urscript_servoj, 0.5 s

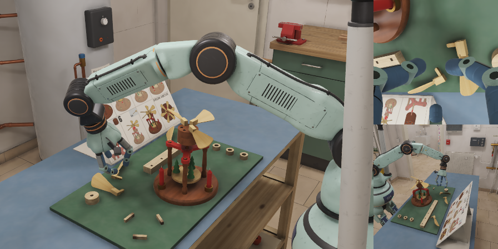R joints -25 50 60 -21 78 -7, 557 180 117, -8 -37 -93, 76 58 -29, 52, tips 0 -21 147, 18 11 146, -52 30 147. Torso joints 274. Base. Camera -161 903 738, 50 -75 -44, -83 -56 2
servoj([-0.4316, 0.8679, 1.0428, -0.3696, 1.3599, -0.1235])
rq_move(162)
set_thumb([0.000, -0.021, 0.147])
set_index([0.018, 0.011, 0.146])
set_middle([-0.052, 0.030, 0.147])
set_torso([0.274])
set_base([0.000, 0.000, 0.0000])

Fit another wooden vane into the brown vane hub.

servoj([-0.4575, 1.0567, 0.8011, -0.3917, 1.4586, -0.3252])
set_base([0.000, 0.000, 0.0001])
